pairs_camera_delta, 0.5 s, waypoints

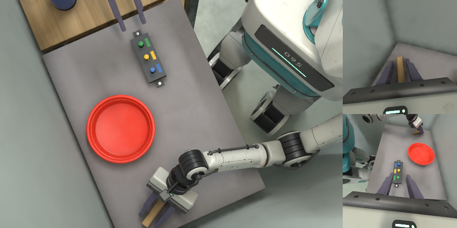R -104 -246 1146, 23 66 71, -93 36 -3, 45. L -59 295 1229, -44 65 62, -81 -59 5, 44. Base. Camera 1268, 0 -8 -100

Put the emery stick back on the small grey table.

R: position x=+0 y=+0 z=+0 | L: position x=+5 y=-10 z=-43 rotation rx=-0.1 ry=-0.1 rz=+0.0 | base forward=+0 left=+0 turn_left=+0.0
